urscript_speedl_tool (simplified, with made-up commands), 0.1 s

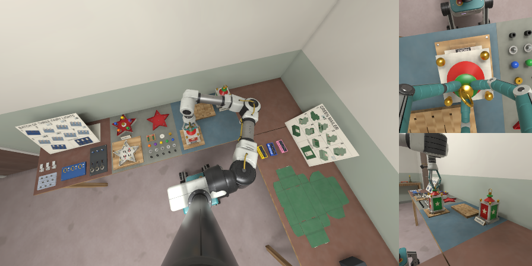R -68 918 394, 0 100 0, -92 0 39, 19, tips 0 -14 198, 13 8 199, -15 9 199. Base. Camera 1145, 0 93 36, 100 0 0

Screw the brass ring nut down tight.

speedl(in_tool([-0.001, 0.004, 0.004, 0.00, 0.01, 0.83]), a=5)
rq_move(250)
set_thumb([0.000, 0.000, 0.000])
set_index([0.000, 0.000, 0.000])
set_middle([0.000, 0.000, 0.000])
set_base([0.000, 0.000, 0.00])
